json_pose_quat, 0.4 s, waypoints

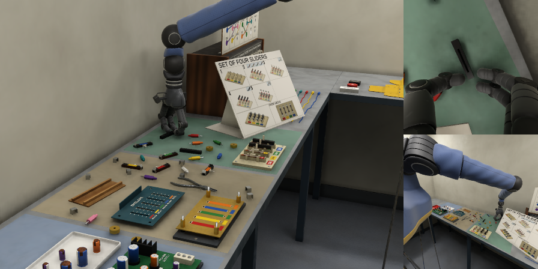R 663 -814 852, 0 1 -100, 37 -93 -1, 22, tips 0 -23 159, 15 22 160, -15 22 160. Base. Camera 902 998 1465, -18 -93 -32, -98 18 2
{"arm": {"position": [0.663, -0.814, 0.852], "rotation": [0.003, -0.983, -0.186, 0.001], "gripper": 0.022, "thumb": [0.000, -0.023, 0.159], "index": [0.015, 0.022, 0.160], "middle": [-0.015, 0.022, 0.160]}, "base": [0.000, 0.000, 0.000]}

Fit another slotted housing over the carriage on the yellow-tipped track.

{"arm": {"position": [0.662, -0.814, 0.852], "rotation": [0.003, -0.982, -0.186, 0.001], "gripper": 0.013, "thumb": [0.000, -0.018, 0.159], "index": [0.015, 0.017, 0.160], "middle": [-0.015, 0.017, 0.160]}}
